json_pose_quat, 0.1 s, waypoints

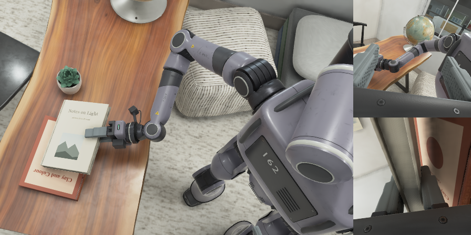R 455 -428 874, 79 -50 -34, -25 24 -94, 27. L 361 52 1273, -20 -98 -7, -97 19 16, 94. Camera 613 -17 2142, -31 -24 -92, -84 53 15
{"right": {"position": [0.455, -0.428, 0.874], "rotation": [0.295, -0.369, 0.730, -0.494], "gripper": 0.027}, "left": {"position": [0.361, 0.052, 1.273], "rotation": [0.561, 0.505, -0.529, 0.387], "gripper": 0.094}}

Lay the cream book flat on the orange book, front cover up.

{"right": {"position": [0.522, -0.420, 0.880], "rotation": [0.296, -0.367, 0.731, -0.494], "gripper": 0.000}, "left": {"position": [0.360, 0.053, 1.273], "rotation": [0.561, 0.505, -0.529, 0.388]}}
